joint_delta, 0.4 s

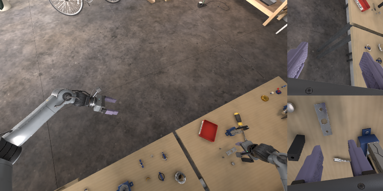R joints -38 40 31 83 -50 -39 102, 185 -655 112, 9 -21 -97, 92 40 0, 46. L joints 42 50 -63 83 -57 24 -133, 462 171 260, -4 -80 -59, -89 -24 38, 94. Torso joints 712. Base. Camera 219 -2 971, 40 -2 -92, -4 -100 0

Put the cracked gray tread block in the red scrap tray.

R488511438639680372495500 L499500500500501499500500
